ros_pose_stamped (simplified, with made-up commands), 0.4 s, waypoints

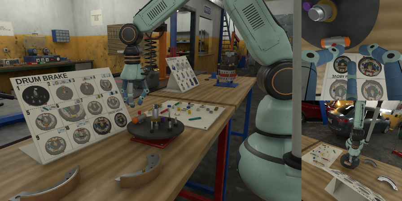R 455 135 142, 0 -1 -100, 59 81 0, 29, tips 0 -23 147, 19 11 147, -20 11 147. Base. Camera -9 787 355, 49 -83 -25, -86 -51 -1
pose: {position: {x: 0.4548, y: 0.1348, z: 0.1419}, orientation: {x: 0.312, y: 0.950, z: -0.003, w: 0.002}}
gripper: {position: 0.0294}
thumb: {thumb_x: 0.0000, thumb_y: -0.0229, thumb_z: 0.1467}
index: {index_x: 0.0195, index_y: 0.0113, index_z: 0.1468}
middle: {middle_x: -0.0196, middle_y: 0.0115, middle_z: 0.1468}
base: {forward: 0.0000, left: 0.0000, turn_left: 0.000}

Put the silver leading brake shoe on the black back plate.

pose: {position: {x: 0.4431, y: 0.2373, z: 0.1443}, orientation: {x: 0.035, y: 0.999, z: -0.003, w: -0.001}}
gripper: {position: 0.0299}
thumb: {thumb_x: 0.0000, thumb_y: -0.0231, thumb_z: 0.1467}
index: {index_x: 0.0198, index_y: 0.0116, index_z: 0.1468}
middle: {middle_x: -0.0199, middle_y: 0.0118, middle_z: 0.1468}
base: {forward: 0.0001, left: 0.0000, turn_left: 0.000}
